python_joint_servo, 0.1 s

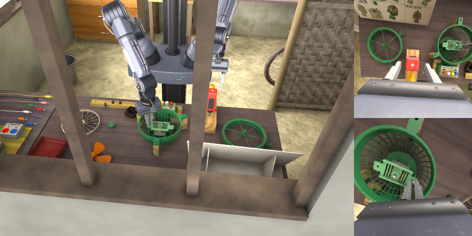R joints -16 55 3 93 -33 43 14, 483 -52 87, 0 0 -100, 51 -86 1, 7. L joints -18 5 -14 124 -30 41 22, 389 232 255, 26 0 -97, -1 -100 0, 64. Torso joints 580. Base. Camera 1512 171 1085, -73 -7 -68, -10 99 1
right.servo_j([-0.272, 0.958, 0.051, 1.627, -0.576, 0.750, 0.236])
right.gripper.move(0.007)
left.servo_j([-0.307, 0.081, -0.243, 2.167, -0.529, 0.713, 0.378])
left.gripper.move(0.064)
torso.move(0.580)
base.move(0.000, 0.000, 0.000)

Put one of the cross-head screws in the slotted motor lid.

right.servo_j([-0.273, 0.970, 0.047, 1.625, -0.579, 0.740, 0.240])
right.gripper.move(0.000)
